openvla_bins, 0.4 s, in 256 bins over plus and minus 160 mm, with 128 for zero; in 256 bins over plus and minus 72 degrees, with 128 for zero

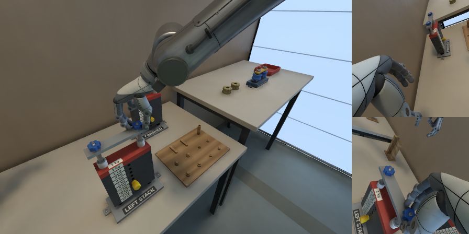R -114 22 431, 1 81 59, -98 -10 16, 29, tips 14 26 134, 26 70 135, 6 72 136, -12 46 61. L -500 -20 365, 0 81 58, -24 57 -79, 62, tips 12 -12 134, 26 -90 135, 7 -90 135, -11 -43 71. Base. Head -11 36. Camera 572, 0 -81 -59

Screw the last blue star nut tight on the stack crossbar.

129 127 128 128 76 91 86 128 131 128 127 128 128 129 128 128 128 127 133 127 128 128 128 128 128 151 128 128 128 128 128 128 128 128 128 128 128 128 128 128 128 128 128
